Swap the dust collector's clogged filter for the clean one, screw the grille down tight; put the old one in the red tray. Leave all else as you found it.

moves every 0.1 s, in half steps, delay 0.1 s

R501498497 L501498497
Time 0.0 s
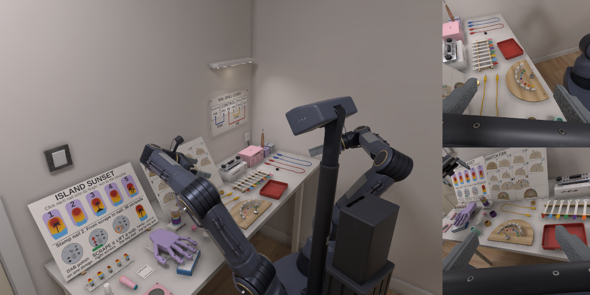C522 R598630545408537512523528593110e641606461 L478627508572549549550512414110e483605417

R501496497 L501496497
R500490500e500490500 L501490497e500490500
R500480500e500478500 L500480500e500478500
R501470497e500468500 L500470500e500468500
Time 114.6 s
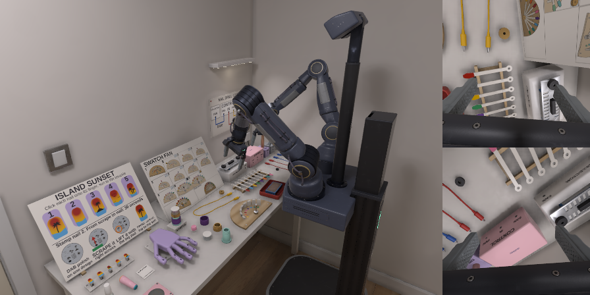C522 R556657643475595517409483462110e625548625 L511657583479595522440469574110e524558506

R520494500503498501500 L507494482503496503500
hold
R504498498 L501498497
hold
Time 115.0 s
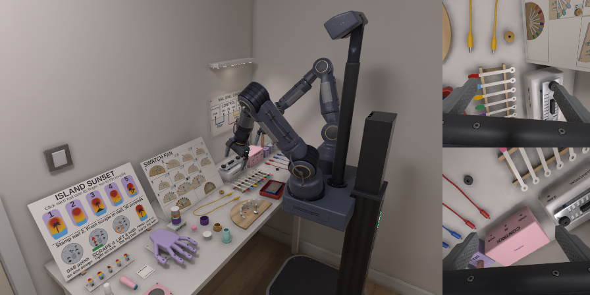C522 R559656642473595519410482460110e631546623 L512656579477594524438467571110e529555502

hold
hold
hold
hold
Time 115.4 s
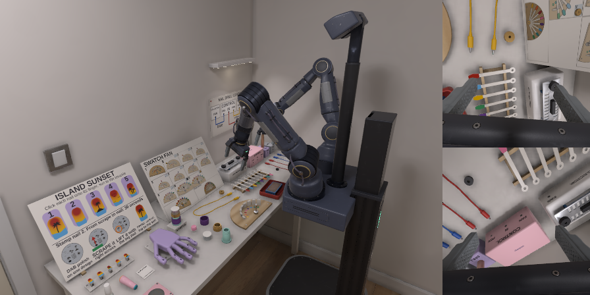C522 R560656642473595519410483460110e631546623 L512656579477594524438467571110e529555501

hold
hold
hold
hold
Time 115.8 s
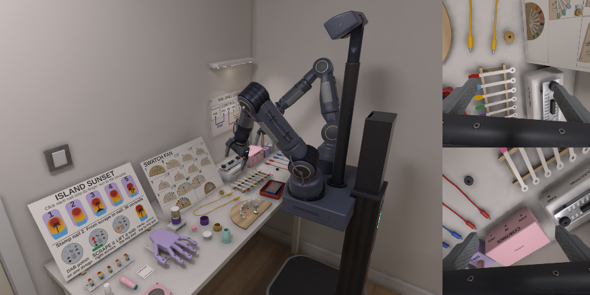C522 R560656642473595519410483460110e631546623 L512656579477594524438467571110e529555501

done
